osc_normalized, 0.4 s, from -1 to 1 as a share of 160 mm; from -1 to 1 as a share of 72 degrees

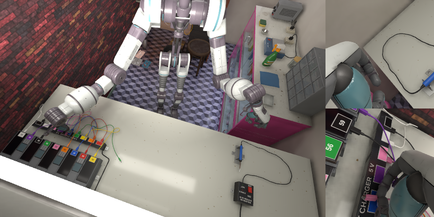R 680 -722 43, 12 26 -96, -50 -82 -28, 0, tips 22 49 133, 29 63 136, 9 56 78. L 620 485 199, 0 1 -100, -50 -87 -1, 3, tips 24 -41 133, 27 -75 135, 9 -55 93. Base. Camera 1072 -109 1102, -50 2 -86, -4 100 5

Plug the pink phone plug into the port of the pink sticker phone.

[-0.016, 0.027, 0.056, 0.012, -0.036, -0.005, 1.00, 0.000, 0.000, 0.000, 0.000, 0.000, 0.000, 0.000, 0.000, 0.000, 0.000, 0.000, 0.000, 0.000, 0.000, 0.000, 0.96, 0.000, 0.000, 0.000, 0.000, 0.000, 0.000, 0.000, 0.000, 0.000, 0.000, 0.000, 0.000]
